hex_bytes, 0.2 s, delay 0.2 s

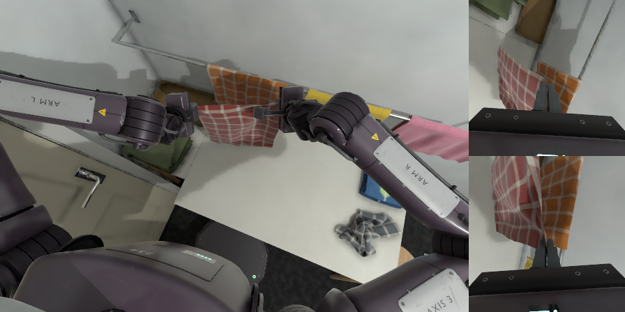R 85 549 348, -15 72 67, 0 -68 73, 2. L -177 548 347, 10 72 68, 0 -69 73, 2. Base. Camera 988, -8 94 32, 100 9 0

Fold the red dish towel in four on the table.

800800800800800800FDD800800800800800800F76800800800
